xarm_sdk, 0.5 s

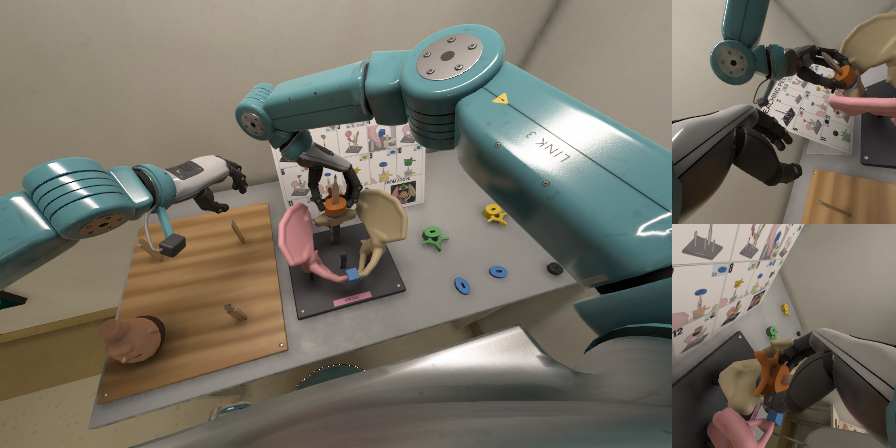R 469 -104 174, -42 0 -91, -2 -100 1, 42, tips 14 16 124, 24 73 125, 6 74 126. L 499 100 220, 31 -11 -95, -66 69 -29, 32, tips 15 -23 125, 23 -70 126, 7 -70 125. Base. Head -15 55. Camera 143 -19 576, 55 -15 -82, -26 -97 0
right.set_servo_cartesian([469.1, -104.3, 173.8, 179.5, 24.5, -1.4])
right.set_gripper_position(374)
right.move_thumb(14.5, 16.4, 124.5)
right.move_index(24.4, 73.3, 125.2)
right.move_middle(6.2, 74.0, 125.7)
left.set_servo_cartesian([499.3, 99.9, 219.9, -162.9, 8.1, -133.7])
left.set_gripper_position(281)
left.move_thumb(14.8, -23.4, 124.6)
left.move_index(23.5, -70.4, 125.8)
left.move_middle(6.5, -70.0, 125.2)
base.move(0.0, 0.0, 0.0)
head.move(-14.9, 55.1)

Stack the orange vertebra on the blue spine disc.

right.set_servo_cartesian([469.1, -104.2, 173.4, 179.5, 24.5, -1.4])
right.set_gripper_position(533)
right.move_thumb(15.4, 8.1, 124.5)
right.move_index(23.9, 84.4, 125.2)
right.move_middle(6.2, 84.3, 125.7)
left.set_servo_cartesian([499.1, 99.8, 219.7, -162.9, 8.1, -133.7])
left.set_gripper_position(279)
left.move_thumb(14.9, -23.2, 124.6)
left.move_middle(6.5, -70.7, 125.5)
base.move(-0.2, 0.1, 0.0)
